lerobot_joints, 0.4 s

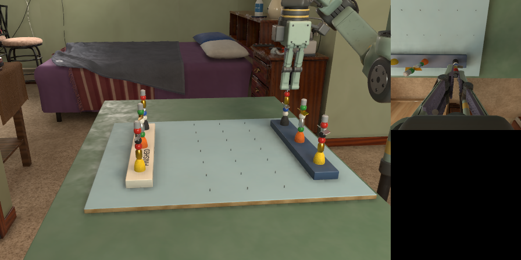R joints 91 109 -52 134 -49 101 -126, 474 -65 142, 0 0 -100, 1 -100 0, 9. Torso joints 600. Base. Camera 774 783 355, -7 -93 -37, -100 8 0
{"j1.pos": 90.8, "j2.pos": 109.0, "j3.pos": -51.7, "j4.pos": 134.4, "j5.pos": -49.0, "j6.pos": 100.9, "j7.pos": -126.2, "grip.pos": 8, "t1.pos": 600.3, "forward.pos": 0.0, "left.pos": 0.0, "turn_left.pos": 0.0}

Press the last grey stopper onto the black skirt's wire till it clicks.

{"j1.pos": 90.9, "j2.pos": 108.7, "j3.pos": -52.1, "j4.pos": 134.9, "j5.pos": -49.5, "j6.pos": 100.6, "j7.pos": -126.1, "grip.pos": 0, "t1.pos": 600.3, "forward.pos": -0.1, "left.pos": 0.0, "turn_left.pos": 0.0}
